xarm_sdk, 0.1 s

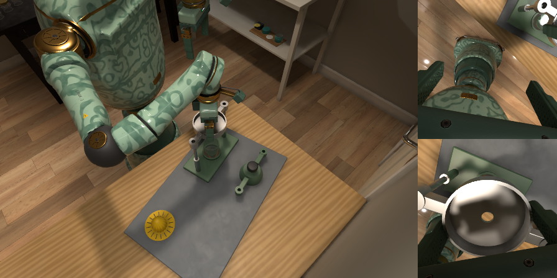R 442 -190 201, -1 0 -100, 36 -93 0, 104. L 348 -20 349, 0 0 -100, 0 -100 0, 110. Base. Camera 633 -632 826, -23 51 -83, 94 34 -5
right.set_servo_cartesian([442.5, -190.2, 201.1, -179.8, 0.5, 21.4])
right.set_gripper_position(800)
left.set_servo_cartesian([348.4, -19.8, 349.5, -180.0, 0.1, 0.0])
left.set_gripper_position(850)
base.move(0.0, 0.0, 0.0)

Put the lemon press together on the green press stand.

right.set_servo_cartesian([442.2, -190.1, 183.9, -179.8, 0.4, 21.4])
right.set_gripper_position(722)
left.set_servo_cartesian([348.3, -19.9, 349.4, -180.0, 0.0, 0.0])
base.move(-0.1, 0.0, 0.0)
